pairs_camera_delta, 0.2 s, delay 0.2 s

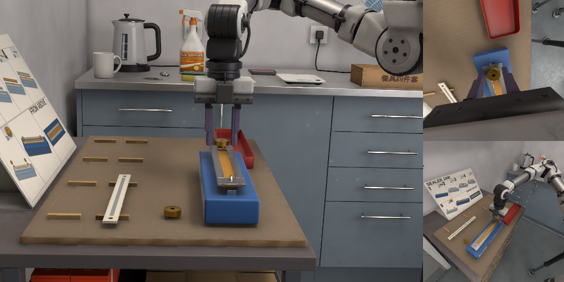R 20 -4 1137, -3 97 23, 100 1 6, 37. Base. Camera 349, 4 -97 -23

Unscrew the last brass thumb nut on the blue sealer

grip=-19
